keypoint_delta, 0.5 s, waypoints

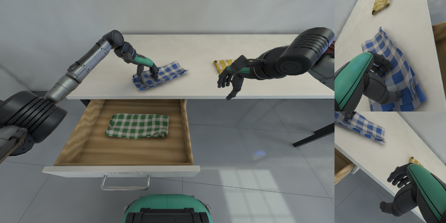R 220 285 324, 0 100 5, -14 -5 99, 50, tips 15 14 124, 21 79 125, 4 79 125, -13 79 122, -28 82 109. L -98 355 488, 0 100 -1, -88 0 -48, 58, tips 16 -12 125, 21 -86 126, 4 -86 125, -12 -80 122, -27 -82 109. Base. Head 0 35. Camera 1151, 0 79 62, 100 0 0

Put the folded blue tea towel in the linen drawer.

R500500501500501495499501504t500500500i500500500m500500500r500500500l500500500 L467503496497500515500501485t500500500i500501500m500502500r500502500l500502500 B500500500
